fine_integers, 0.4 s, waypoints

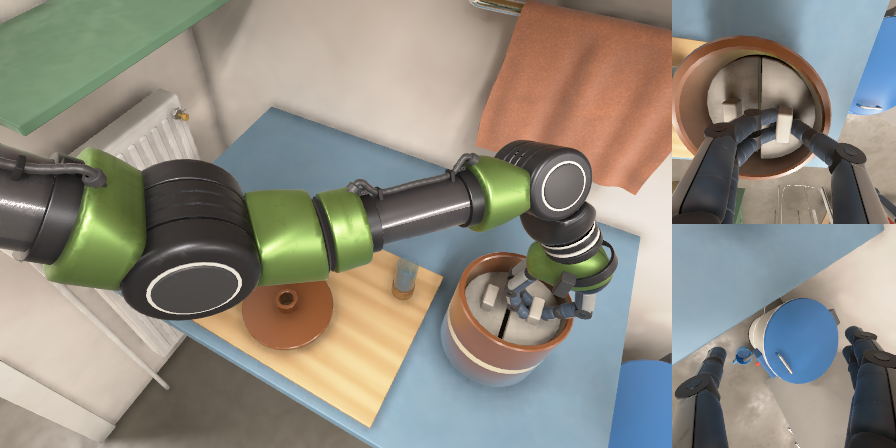R 667 -324 98, 42 25 -87, 91 -13 40, 126, tips 0 -75 146, 12 74 147, -12 74 147. L 674 -80 155, 1 -2 -100, 37 -93 3, 9, tips 0 13 144, 12 -13 146, -12 -13 146. Camera 294 -114 696, 38 48 -79, 77 -64 -2
66718,-32422,9805,21583,19956,7499,12610,0,-7490,14557,1151,7368,14672,-1152,7368,14672,67384,-7950,15530,30586,5934,134,930,0,1340,14378,1151,-1300,14565,-1152,-1300,14570

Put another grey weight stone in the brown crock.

66705,-32424,9802,21579,19957,7499,12610,0,-7483,14560,1152,7360,14675,-1152,7360,14675,67328,-7950,14338,30566,5943,172,0,0,-1565,12775,1152,1103,13360,-1152,1196,13274
